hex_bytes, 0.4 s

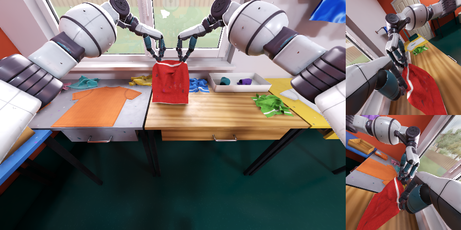R 54 192 693, -20 98 9, -93 -22 31, 0, tips 21 48 154, 30 63 155, 6 61 155. L -78 191 694, 19 98 8, -95 21 -23, 0, tips 15 -50 151, 27 -60 154, 5 -61 154. Base. Head 0 42. Camera 1221, 0 67 74, 100 0 0

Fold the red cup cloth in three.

80B88954E7FC76B807FFF80080080080080080080080080080A7885487F07497FFFFF800800800800800800800800800800800800800800
